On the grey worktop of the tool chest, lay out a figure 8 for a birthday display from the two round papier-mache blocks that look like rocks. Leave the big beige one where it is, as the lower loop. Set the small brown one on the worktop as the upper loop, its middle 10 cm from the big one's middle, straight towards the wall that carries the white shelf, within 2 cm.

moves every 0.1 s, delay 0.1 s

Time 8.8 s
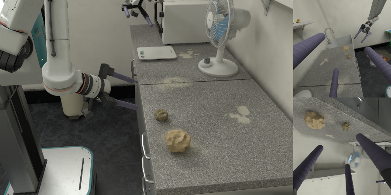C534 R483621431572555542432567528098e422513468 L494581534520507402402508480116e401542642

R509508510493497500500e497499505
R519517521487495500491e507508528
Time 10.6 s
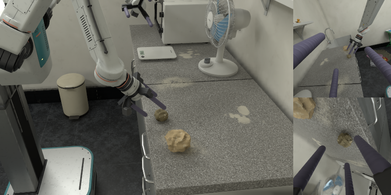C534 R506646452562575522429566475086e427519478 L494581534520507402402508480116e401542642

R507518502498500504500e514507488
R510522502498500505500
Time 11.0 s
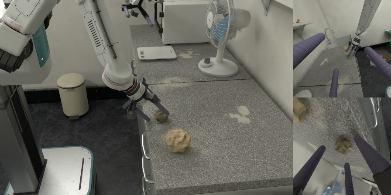C534 R511656453556580520425560473086e433522475 L494581534520507402402508480116e401542642

R505510502
R503506501
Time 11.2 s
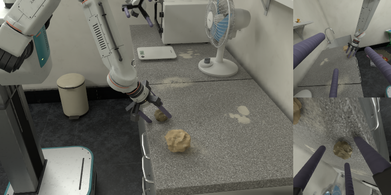C534 R512658453556581520424559473079e434524475 L494581534520507402402508480116e401542642

R501504500
R500502500
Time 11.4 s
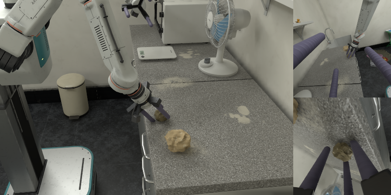C534 R512659453556581520424559473062e436525475 L493581534520507402402508480116e401542642

R500501500500500500500
hold
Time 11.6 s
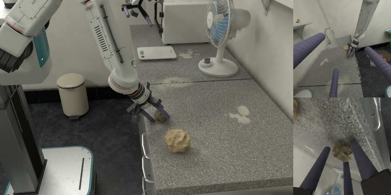C534 R512659453556581520424559473062e436525475 L493581534520507402402508480116e401542642

R500501500500500500483
hold
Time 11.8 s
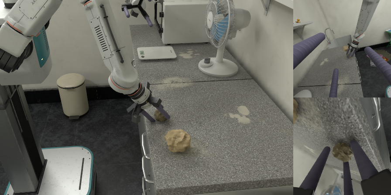C534 R512659453556581520424559473061e436525475 L493581534520507402402508480116e401542642

hold
hold
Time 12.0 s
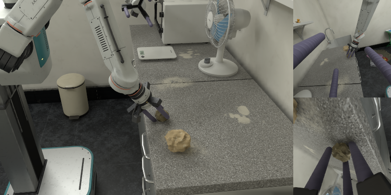C534 R513659453556581520424559473051e436525475 L494581534520507402402508480116e401542642

hold
hold
R500495499
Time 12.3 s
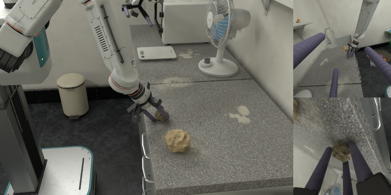C534 R513659453556581519424559473051e436525476 L494581534520507402402508480116e401542642

R503490498
R512484496500501500500
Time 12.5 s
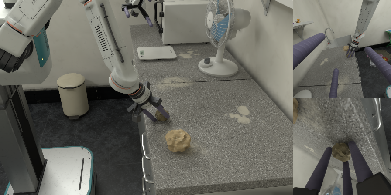C534 R513658453556581519424559473051e436525476 L494581534520507402402508480116e401542642

R521481492500502499500
R530485486500504499500e506503492
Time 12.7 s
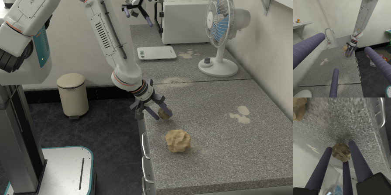C534 R517655452556581519424559474051e434524474 L494581534520507402402508480116e401542642

R537490481501506498500e513510491
R538494478501506497500
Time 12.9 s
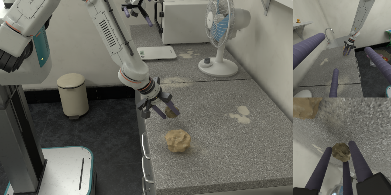C534 R524652449557580517423560477051e435523472 L493581534520507402402508480116e401542642

R537496475500506497500
R534498471500506497500
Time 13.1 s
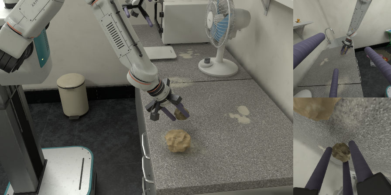C534 R533651444559579515423561481051e438526469 L494581534520507402402508480116e401542642

R531499468500507497500e519517484
R527500464500507497500e518518484
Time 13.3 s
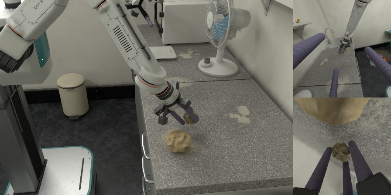C534 R541651438561578512424563484051e442529466 L494581534520507402402508480116e401542642

R522501462500506498500e516518482
R514502464500505498500e513515481
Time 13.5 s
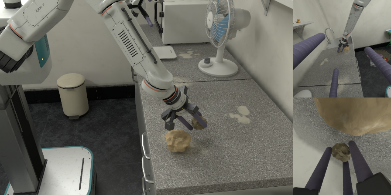C534 R547651430563577509424564488051e446532462 L494581534520507402402508480116e400541642

R508503469500504498500e510512483
R503502476e507509486
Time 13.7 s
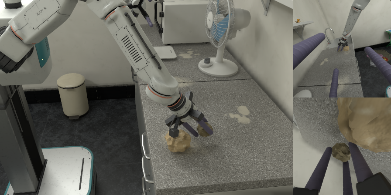C534 R550652422564576508424565491051e448535458 L494581534520507402402508480116e400542642

R500501483e505507490
R498499491e503505495
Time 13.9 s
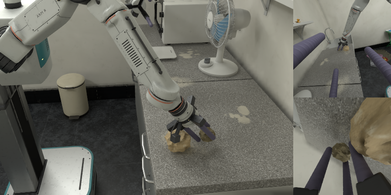C534 R550653417565576507424565492051e449537454 L494581534520507402402508480116e400542642

Re502503499
hold
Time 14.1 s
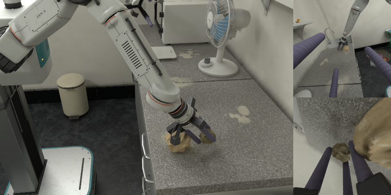C534 R550653416565576507425565492051e450537453 L494581534520507402402508480116e400542642

hold
hold
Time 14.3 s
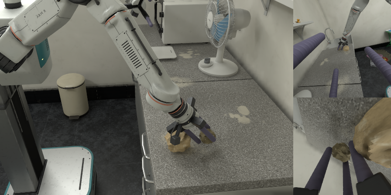C534 R550653416565576507425565492051e450537453 L494581534520507402402508480116e400542642

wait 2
R498498500
hold
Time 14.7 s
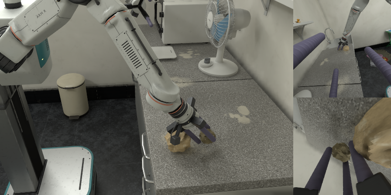C534 R550653416565576507425565492051e449537453 L494581534520507402402508480116e400542642

hold
hold
R499507501500500503500
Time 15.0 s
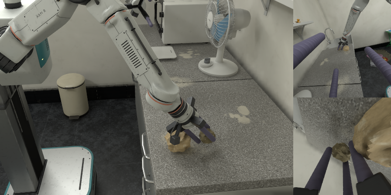C534 R550652416565576507425565492051e449537453 L494581534520507402402508480116e400542642

R499513501500500505500
R500514501500500505500
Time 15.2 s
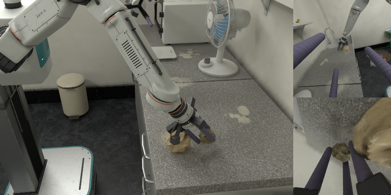C534 R550654416563577507423564492051e450538453 L493581534520507402402508480116e401542642

R499511500500500504500
R498506500
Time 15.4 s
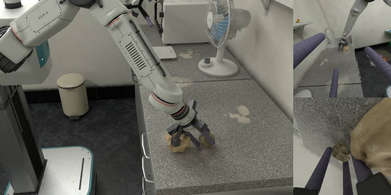C534 R550657416560580507421561492051e452540454 L494581534520507402402508480116e400542642

R498503500
R499501500
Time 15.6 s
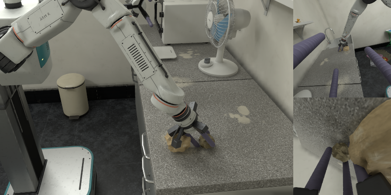C534 R550659416559581507420559491051e452541454 L494581534520507402402508480116e400542642

hold
hold
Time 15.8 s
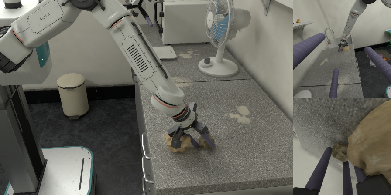C534 R550659416559581507420559492051e453541454 L493581534520507402402508480116e400542642

hold
R499500500500500500513
hold
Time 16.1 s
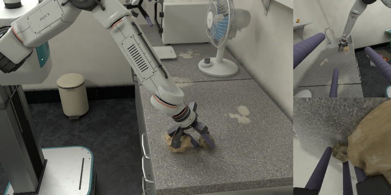C534 R550659416559581507420559492051e453541454 L494581534520507402402508480116e401542642

hold
hold
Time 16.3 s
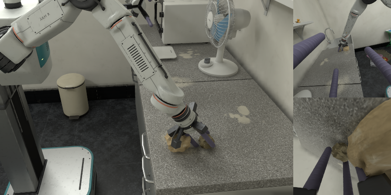C534 R550659417559580507420559491062e453541454 L494581534520507402402508480116e401542642

R497497498
R494490498e498497505
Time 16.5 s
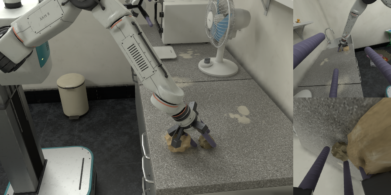C534 R550659417559581507420559491064e452541454 L494581534520507402402508480116e401542642

R490476498500500499500e491487506
R485460499500500497500e482475505
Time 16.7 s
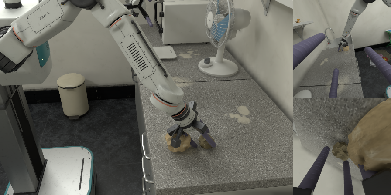C534 R549656416559581506420559492064e450538455 L494581534520507402402508480116e401542642

R483450499501500495536e476469503
R483447499501500493500e473469502
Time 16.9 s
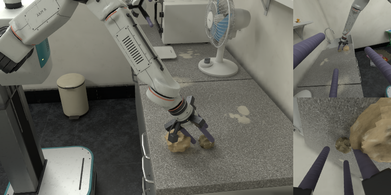C534 R547649416561579506421561492064e447534456 L494581534520507402402508480116e401542642

R486453498501500493540e474474501
R490462498501500495540e479481500
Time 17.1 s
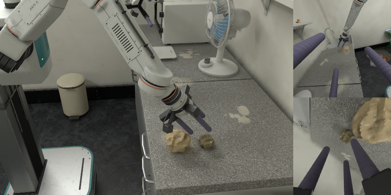C534 R543638416565576507425565492065e440526456 L493581534520507402402508480116e400541642

R494475499501500497530e487489500
R497489500
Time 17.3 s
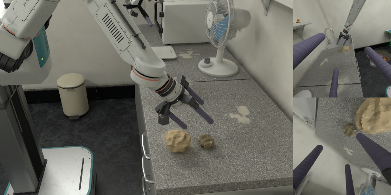C534 R540629415568573507427568493105e435521456 L493581534520507402402508480116e401542642

hold
hold
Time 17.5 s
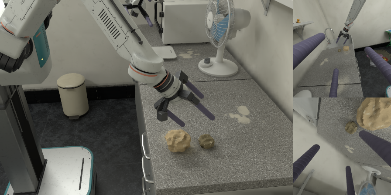C534 R540626415569572508428569493116e433520456 L494581534520507402402508480116e401542642

hold
hold
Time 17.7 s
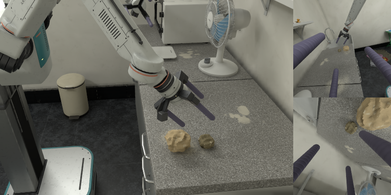C534 R540627415569572508428569493116e433520456 L494581534520507402402508480116e401542642

hold
hold
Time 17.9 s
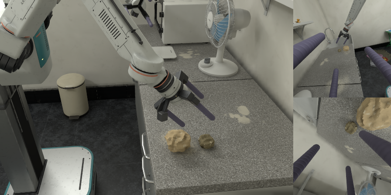C534 R540627415569572508428569493116e433520456 L494581534520507402402508480116e401542642

hold
hold
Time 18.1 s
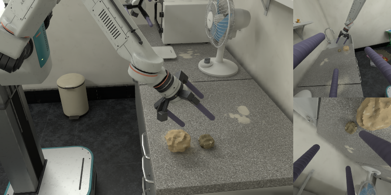C534 R540626415569572508428569493116e433520456 L494581534520507402402508480116e401542642

hold
hold
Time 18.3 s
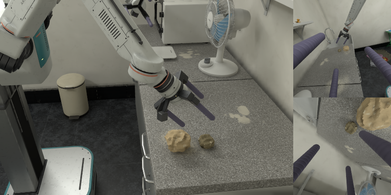C534 R540627415569572508428569493116e433520456 L494581534520507402402508480116e401542642

done
